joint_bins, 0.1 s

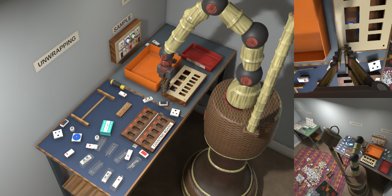R joints 11 7 43 105 -1 25 -78, 461 -84 65, 0 0 -100, -92 39 0, 7. Torso joints 257. Base. Camera 248 1228 1474, 16 -64 -75, -97 -24 0

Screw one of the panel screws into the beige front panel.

128 128 128 127 128 128 170 0 128 128 128 128
